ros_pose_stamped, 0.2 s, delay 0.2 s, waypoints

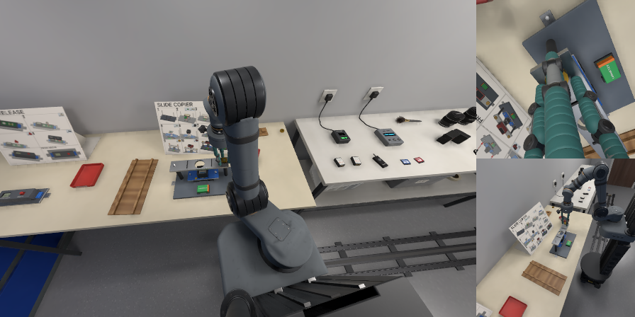R 457 115 153, 0 0 -100, -100 -6 0, 39. Base. Head -13 54. Camera 11 152 761, 58 -14 -80, -23 -97 0
pose: {position: {x: 0.4573, y: 0.1154, z: 0.1532}, orientation: {x: -0.727, y: 0.686, z: -0.001, w: 0.002}}
gripper: {position: 0.0386}
base: {forward: 0.0000, left: 0.0000, turn_left: 0.000}
head: {pan: -0.233, tilt: 0.935}

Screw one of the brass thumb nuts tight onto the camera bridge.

pose: {position: {x: 0.4577, y: 0.1155, z: 0.1536}, orientation: {x: -0.948, y: 0.318, z: 0.001, w: 0.000}}
